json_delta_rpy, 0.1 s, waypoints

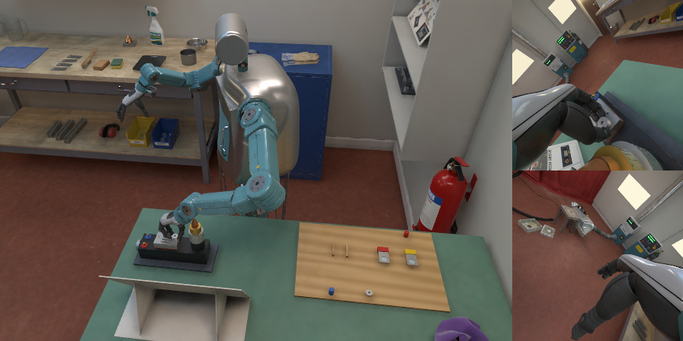R 472 -315 249, 0 0 -100, 100 0 0, 96, tips 15 -12 123, 21 106 124, 4 106 125. L 377 329 121, 0 0 -100, -84 54 0, 21, tips 15 -29 125, 24 -64 125, 6 -66 125. Base. Camera 338 1417 1283, -19 -75 -64, -97 25 -1

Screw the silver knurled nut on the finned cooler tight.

{"left": {"position": {"x": 0.2, "y": 0.5, "z": 0.1}, "rotation": {"roll": 0.0, "pitch": 0.0, "yaw": -5.0}, "grip": 0.16, "thumb": {"thumb_x": 0.0, "thumb_y": 0.0, "thumb_z": -1.0}, "index": {"index_x": 0.0, "index_y": 5.0, "index_z": 0.0}, "middle": {"middle_x": 0.0, "middle_y": 4.0, "middle_z": 0.0}}, "base": {"forward": 0.0, "left": 0.3, "turn_left": 0.0}}
